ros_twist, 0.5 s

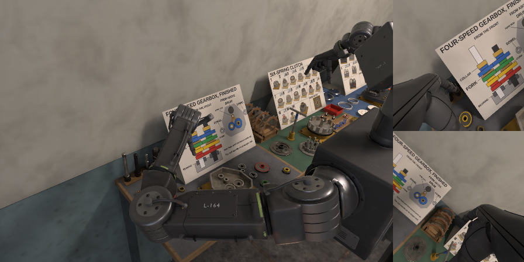R 415 -389 392, 0 0 -100, 100 0 0, 61, tips 13 -11 103, 13 89 104, 5 37 63, -8 34 56, -18 33 50. L 552 132 222, -9 -22 -97, -99 10 7, 61, tips 13 11 103, 13 -89 104, 5 -37 63, -8 -34 56, -18 -33 50. Base. Camera -58 611 825, 62 -54 -57, -64 -77 3

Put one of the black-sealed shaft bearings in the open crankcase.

right_twist: {linear: {x: -0.001, y: 0.001, z: 0.001}, angular: {x: 0.00, y: 0.00, z: 0.00}}
right_gripper: {position: 0.061}
right_thumb: {thumb_x: 0.000, thumb_y: 0.000, thumb_z: 0.000}
right_index: {index_x: 0.000, index_y: 0.000, index_z: 0.000}
right_middle: {middle_x: 0.000, middle_y: 0.000, middle_z: 0.000}
right_ring: {ring_x: 0.000, ring_y: 0.000, ring_z: 0.000}
right_little: {little_x: 0.000, little_y: 0.000, little_z: 0.000}
left_twist: {linear: {x: -0.118, y: 0.249, z: -0.115}, angular: {x: 0.41, y: -0.15, z: 0.02}}
left_gripper: {position: 0.060}
left_thumb: {thumb_x: 0.000, thumb_y: 0.000, thumb_z: 0.000}
left_index: {index_x: 0.000, index_y: 0.000, index_z: 0.000}
left_middle: {middle_x: 0.000, middle_y: 0.000, middle_z: 0.000}
left_ring: {ring_x: 0.000, ring_y: 0.000, ring_z: 0.000}
left_little: {little_x: 0.000, little_y: 0.000, little_z: 0.000}
cmd_vel: {linear: {x: 0.000, y: 0.000}, angular: {z: 0.000}}
